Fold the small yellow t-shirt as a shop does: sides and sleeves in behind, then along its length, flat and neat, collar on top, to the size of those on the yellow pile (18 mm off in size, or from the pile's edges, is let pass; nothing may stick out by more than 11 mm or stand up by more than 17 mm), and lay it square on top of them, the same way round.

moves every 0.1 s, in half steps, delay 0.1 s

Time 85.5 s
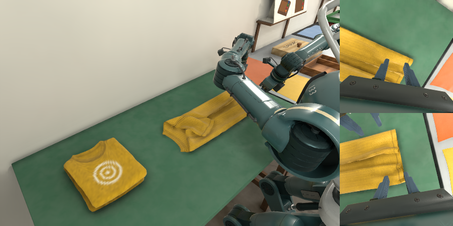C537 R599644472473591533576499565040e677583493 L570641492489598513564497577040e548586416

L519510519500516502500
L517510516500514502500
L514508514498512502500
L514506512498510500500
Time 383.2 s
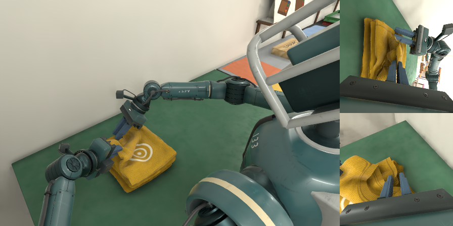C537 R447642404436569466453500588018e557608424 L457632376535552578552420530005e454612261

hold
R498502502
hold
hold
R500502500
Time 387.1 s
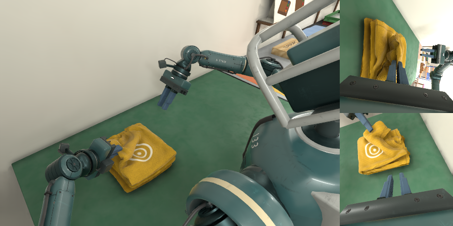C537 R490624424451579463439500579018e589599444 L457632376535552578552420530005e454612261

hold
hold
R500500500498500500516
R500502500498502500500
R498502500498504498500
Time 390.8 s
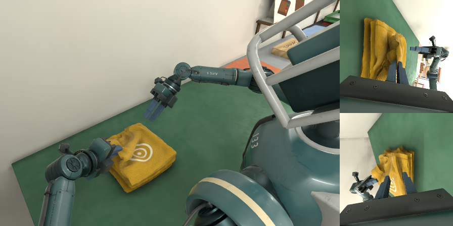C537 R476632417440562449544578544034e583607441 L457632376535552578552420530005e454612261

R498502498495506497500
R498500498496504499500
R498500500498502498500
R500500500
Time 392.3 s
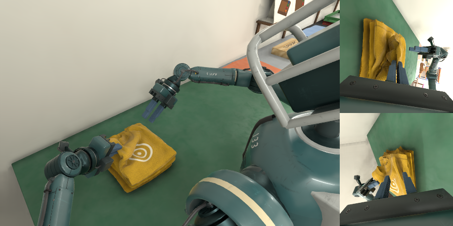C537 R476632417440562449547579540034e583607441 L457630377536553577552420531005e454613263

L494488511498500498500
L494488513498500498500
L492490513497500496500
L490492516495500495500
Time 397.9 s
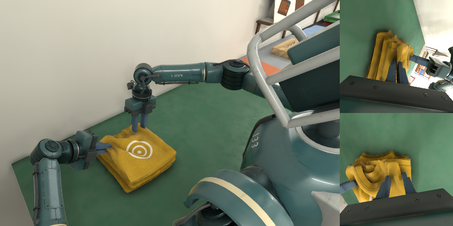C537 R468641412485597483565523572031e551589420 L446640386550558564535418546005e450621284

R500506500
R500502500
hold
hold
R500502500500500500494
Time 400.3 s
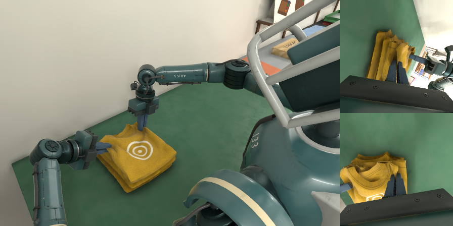C537 R470642415483597481566525571004e554590424 L446640386551558564535418546005e450621284

R502488502489504510500 L500494500
R502486502487504510500 L498494500
R500486502488506512500 L498494498
R500486500488506514500 L500494498
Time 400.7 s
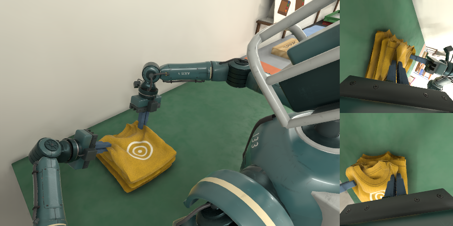C537 R470640415476594476566534567004e559591428 L445639386550558564535419546005e450620285

R502488500486506516500 L500494498
R502490502484508517500 L498494498
R502490502482508517500 L498494498
R502492502484508517500 L498496498
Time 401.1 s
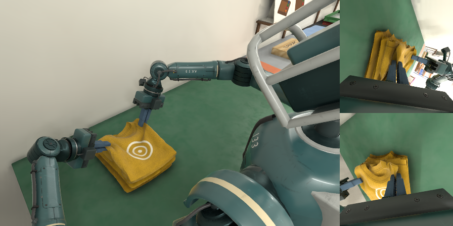C537 R470637415464588468565548559004e566594433 L445637386550558564535418546005e450620284

R502494502486508514500 L498496498502500502500
R502496502488506514500 L497496496
R502496502488504512500 L497496496500500500500
R502496502489504510500 L498496498
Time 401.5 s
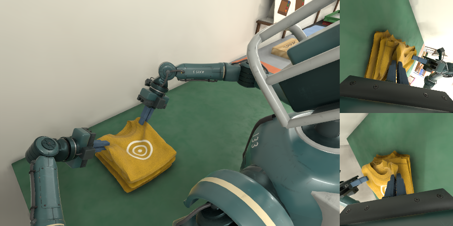C537 R471636416453580462561560551004e572598437 L445636385550558565536418545005e450619284

R502498502491504509500
R502498500495504507500
L498500500
hold
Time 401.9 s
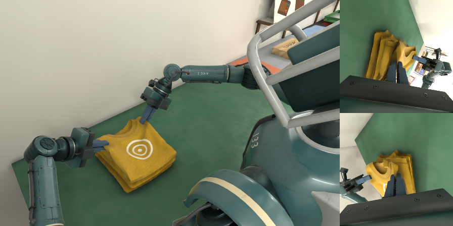C537 R471636416448575459559566546004e575600438 L444636385550558564536418545005e449619284

hold
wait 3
R500502500498500502500
R498502500 L500502500
R498504502 L498506500
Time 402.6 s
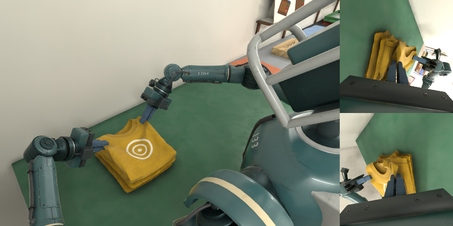C537 R471636416447574459559567546004e575601438 L444636385550558564536418545005e449619284

R498506502 L498508502
R498508502 L498508502
R498508500 L498508502
R498508500 L498510500
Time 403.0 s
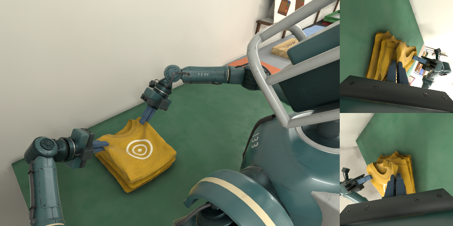C537 R471637416447574459559567545004e575602438 L444637386550558564536418545005e450620285

R500510500 L500510500
R500510500 L502510500
R502510500 L502510500
R502510500 L502510500
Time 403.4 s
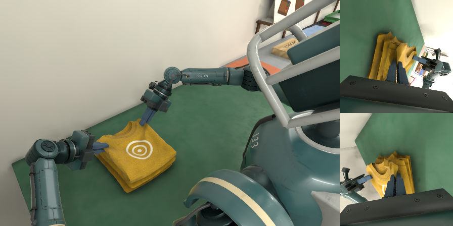C537 R471639416447574459559567545004e575603438 L444640386550558564536418545005e450621284

R502508500 L502508500
R500506498 L504506497
R500504498 L502504498
hold
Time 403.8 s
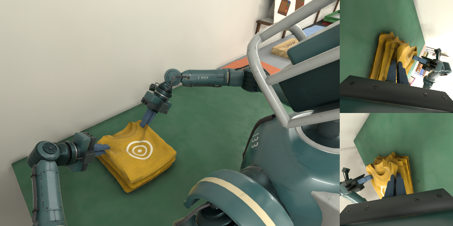C537 R471641416447574459559567545004e575603438 L444641385550558564536418545005e450621284

hold
hold
R500498500500498500520
hold
R498494498
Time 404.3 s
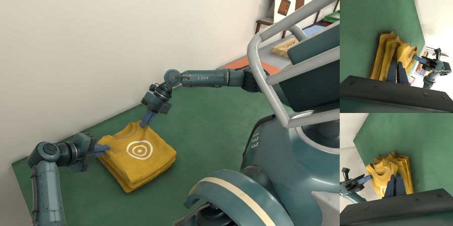C537 R471641416447574459558567546011e575603438 L444641385550558564536418545005e450621284

R498492498
hold
R500496500
R500496502
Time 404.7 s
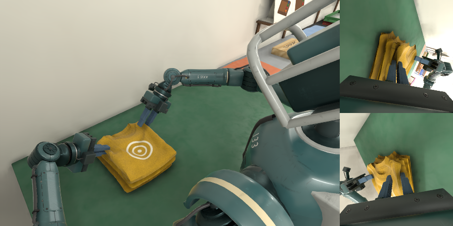C537 R471640416447574459558567546024e574603438 L444641385550558564536418545005e450621284

R503494504
R507492507
R512488510
R514486512
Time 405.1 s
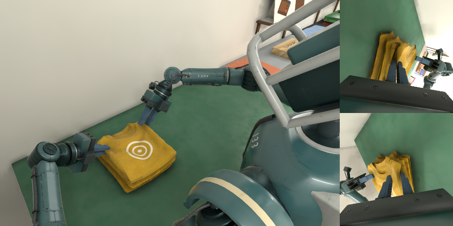C537 R472638417447574459558567546024e576602438 L444641385550558564536418545005e450621284

R516484510502502498500
R515482508503504495500
R514480502505504493500
R514478496507502491500
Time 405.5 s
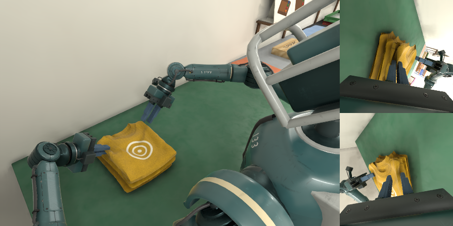C537 R475634418448576461560565546024e578599440 L444641385550558564536418545005e450621284

R511478490508504489500
R505478483508504489500
R503480477506504489500e487464494 Le500502500
R498482476506504489500
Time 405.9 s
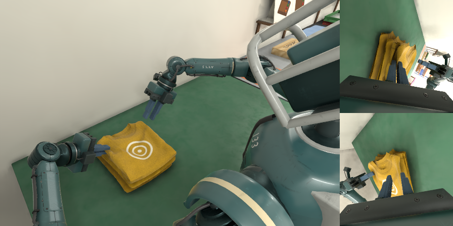C537 R477630416453582467567557548024e576592439 L444641385550558564536418545005e450621284

R494482477507504491500
R492484477507502491500
R492486477507502491500
R491488479507504491500
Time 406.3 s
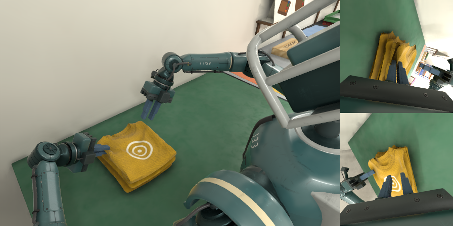C537 R476626411459586472571550549024e571586436 L444641385550558564536418545005e450622284

R491488481507504493500
R491490483505502493500
R492492485503502493500
R492494487503502495500
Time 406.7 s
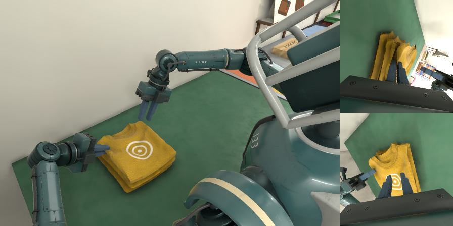C537 R474624407463590476575544549024e567582433 L444641385550558564536418545005e450622284

R493494491503502495500
R495496495
R497498494
hold
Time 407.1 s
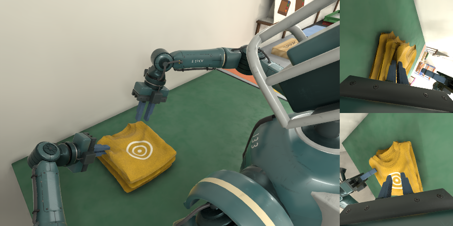C537 R473623405465591478577541549024e565581431 L444641385550558564536418545005e450622284

hold
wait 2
L500500500502500502500e499494494
L502498500507500505500
L502494500509500509500
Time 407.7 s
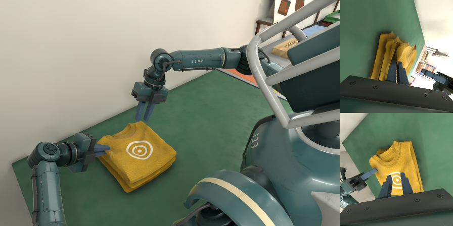C537 R472623405465591478577541549024e564581431 L444641385550557565536418544005e450621283

L502494500512500510500
L500492500514500512500
L500492500516500514500
L500490502519500515500
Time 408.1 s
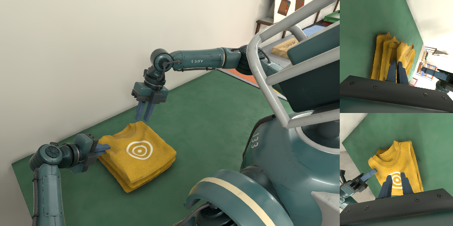C537 R472623405465591478577541549024e565581431 L445640385545555570543418537005e451621279

L502490502521500515500
L502488500521500515500
L502488500519500515500
L502490500519500515500
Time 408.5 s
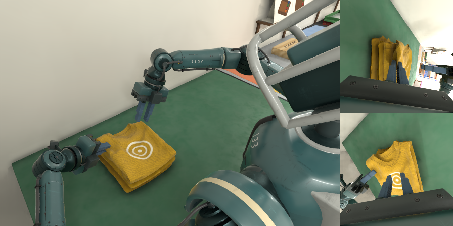C537 R472623405465591478577541549024e565581431 L445638385539549578553419525005e453622274

L502492500519500515500
L502490500516500514500e514522488
L504490501514500512500e521546503
L502496500511500508500e526558510
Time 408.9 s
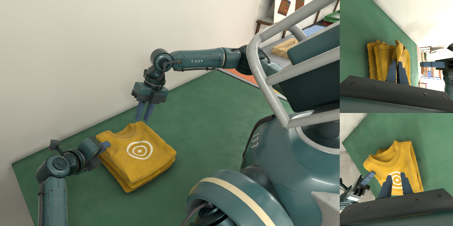C537 R472623405465591478577541549024e565581431 L446635385534543583561422515005e456627272

L500498500507500505500e522548513
L500498500505500503500e516532512
Le509516507
hold
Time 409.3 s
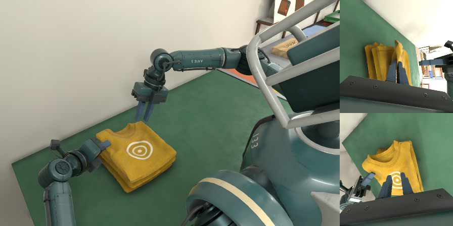C537 R472623405465591478577541549024e565581431 L446635385532540586564424511005e459634274

hold
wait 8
L500502500
L498502500
L498504500498500498500
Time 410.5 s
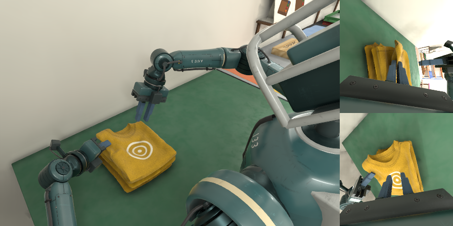C537 R472623405465591478577541549024e565581431 L446635385532540586564424512005e459634274

L498506500495500497500
L496508501495500497500
L496510503495500497500
L496510503493500495500
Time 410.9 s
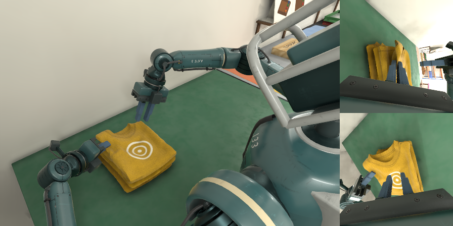C537 R472623405465591478577541549024e565581431 L445636386533542584562423514005e459634275

L494510503493500493500
L496510501491500491500
L496510501489500492500
L498508500486500490500
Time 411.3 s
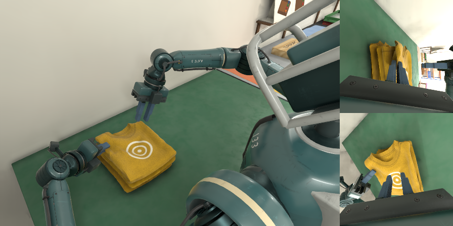C537 R472623405465591478577541549024e565581431 L444639386536546581557421520005e458633277

L498508500486500488500
L500508498486500488500
L500506498486500488500
L502504498486500488500
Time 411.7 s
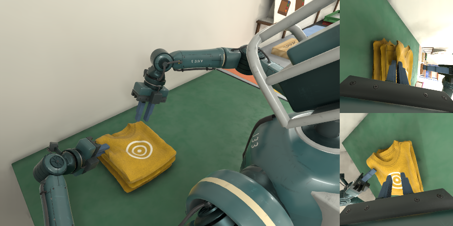C537 R472623405465591478577541549024e565581431 L444640386539550577551418527005e456632280

L502504500486500488500
L502504500484500488500
L502502500486500488500
L500502498488500490500
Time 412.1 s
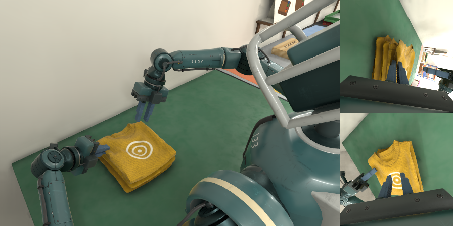C537 R472623405465591478577541549024e565581431 L444641386544555571544418536005e455631283

L502502500489500492500
L502502500491500493500
L500500500493500493500
L500502500495500495500
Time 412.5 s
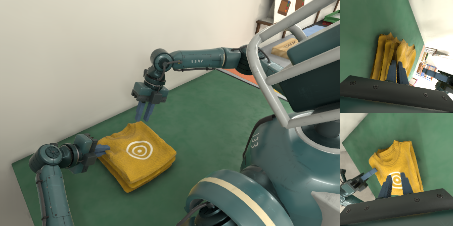C537 R472623405465591478577541549024e565581431 L444641385548557567539418542005e454630286

hold
hold
hold
L500498500500500500519
L502494502
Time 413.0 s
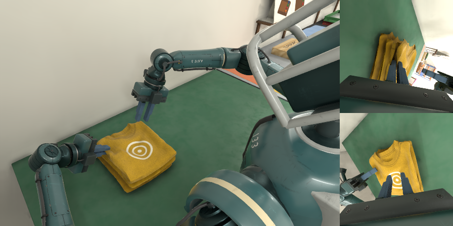C537 R472623405465591478577541549024e565581431 L444641386548557566538418543005e454630286

L503492504
L503492504
L502492502
L502494502
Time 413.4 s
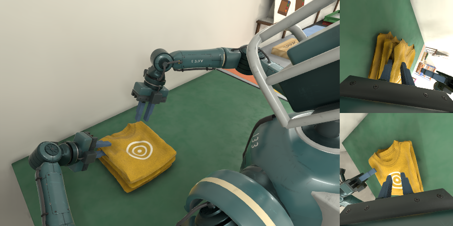C537 R472623405465591478577541549024e565581431 L445640386548557566538418543024e453629287

L500496500
L497498496
L495498493
L490498489
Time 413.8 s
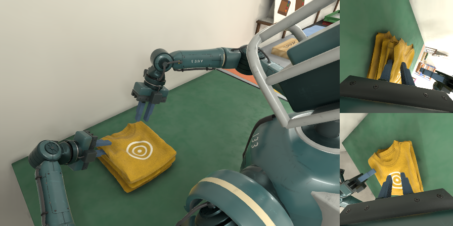C537 R472623405465591478577541549024e565581431 L445639386548557566538418543024e453629286

L487496484
L485494480
L482492478
L480490477
